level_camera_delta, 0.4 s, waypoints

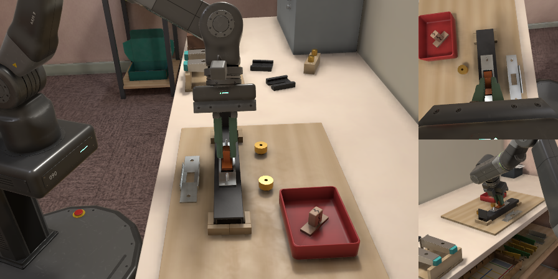R 8 412 612, -1 90 -43, -100 0 2, 12. Camera 482, -3 53 85, 100 6 0

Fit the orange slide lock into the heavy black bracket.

R500506500500500500497
